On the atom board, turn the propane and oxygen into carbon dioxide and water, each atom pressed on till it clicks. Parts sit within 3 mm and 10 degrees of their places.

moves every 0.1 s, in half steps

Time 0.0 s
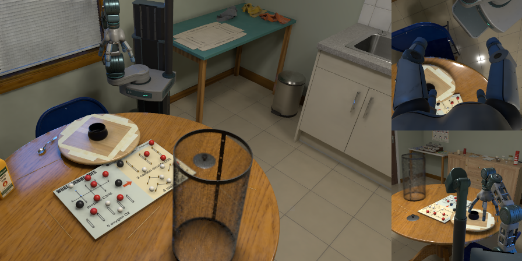C538 R398718674500600500596500472161t500407658i593500658m500593658r407500658e380691733

hold
R500496500
R500490500e500490500
R500480500e500478502
R500470500e500466502
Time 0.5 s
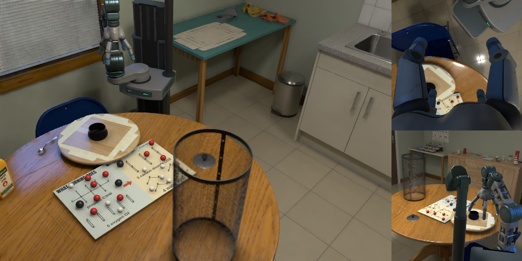C538 R398714674500600500596500472161t500407658i593500658m500593658r407500658e380689733

R500460500e500460500
R500450500e501458496
R500446500e503458496
R500450500e502456500
R500454500e500456502
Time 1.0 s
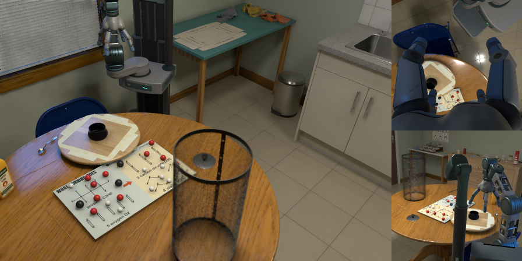C538 R398701674500600499596500472161t500407658i593500658m500593658r407500658e381678732

R500454500e500456502
R500454500e500456500
R500456500e500456500
R500456500e498456500
R500452500e500456502
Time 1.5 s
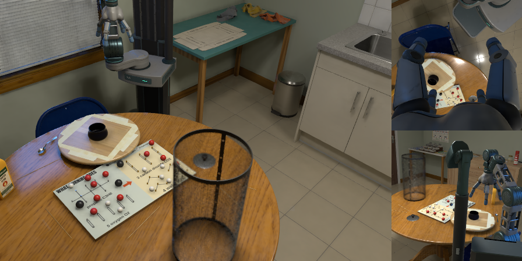C538 R398689674500600500596500472161t500407658i593500658m500593658r407500658e381665732

R500452500e500456502
R500454500e500456500
R500454500e500456502
R500452500e500456502
R500454500e500456500
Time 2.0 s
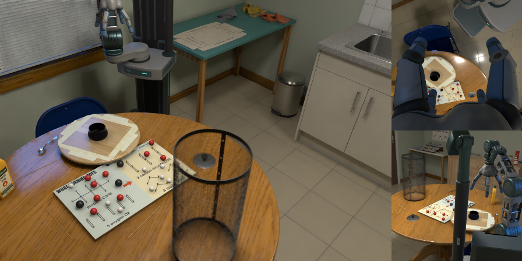C538 R398676674500600499596500472161t500407658i593500658m500593658r407500658e381653732

R500454500e500456500
R500456500e498456500
R500454500e498456500
R498458500e498456500
R500466500e497458506
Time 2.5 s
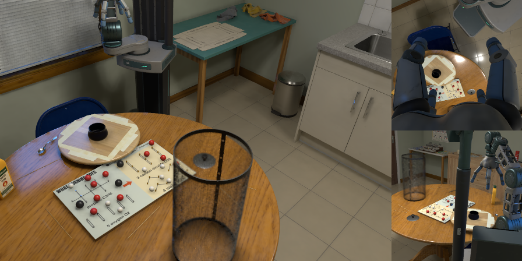C538 R397665674500600500596500472161t500407658i593500658m500593658r407500658e381640732

R500478500e497468506
R500488500e499484504
R500496500
hold
hold
hold
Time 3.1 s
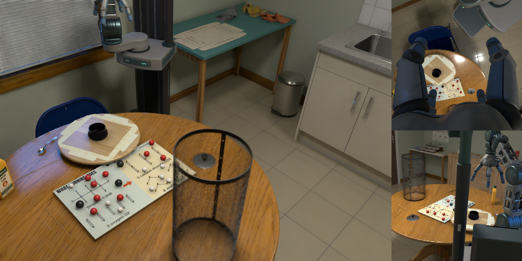C538 R398663674500600500596500472161t500407658i593500658m500593658r407500658e380636733

B500500502
B500500509
B500500519
B500500529
B500500537
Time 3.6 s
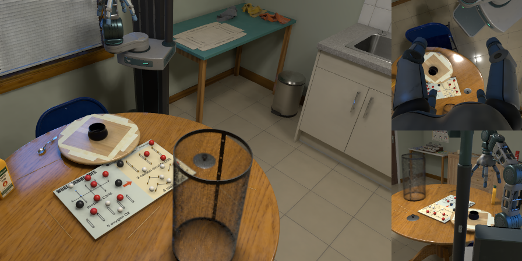C538 R404663673500600500598500478161t500407658i593500658m500593658r407500658e383636731

R502500500 B500500544
B500500551
B500500557
B500500563
R500498500 B500500568
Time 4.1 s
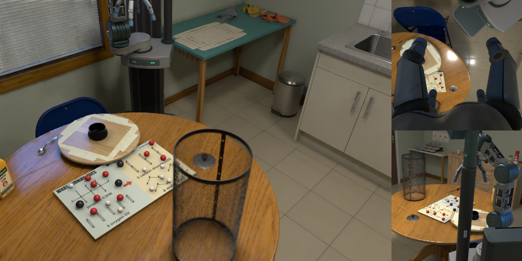C538 R424663673500600500600500497161t500407658i593500658m500593658r407500658e392636725

B500500573
R502500500 B500500576
B500500578
B500500579
B500500579
